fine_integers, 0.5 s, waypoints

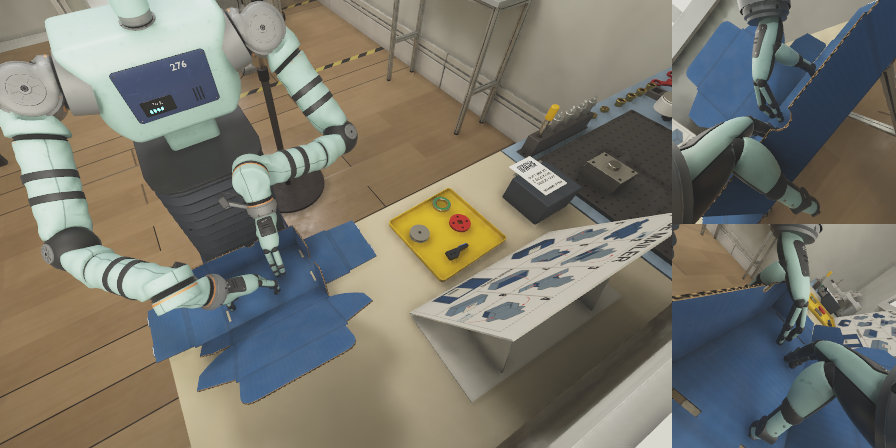R 509 -32 793, 1 3 -100, 4 100 3, 81, tips 13 -9 102, 18 89 104, 4 89 105. L 431 48 793, 1 1 -100, -99 13 -1, 81, tips 13 9 103, 18 -89 104, 4 -89 104. Base. Camera 859 9 1463, -52 26 -81, 49 87 -4
50859,-3192,79287,688,31340,451,8060,1315,-884,10211,1812,8930,10418,383,8857,10495,43120,4815,79328,-20617,23589,10,8060,1312,899,10332,1809,-8914,10418,362,-8861,10413,0,0,0

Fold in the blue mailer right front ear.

49122,-9355,81336,3392,31239,206,8060,1305,-977,10389,1815,8930,10432,368,8777,10576,43208,4847,78493,-20731,23817,393,8060,1216,895,10226,1810,-8930,10413,283,-9143,10654,-8,-15,-2
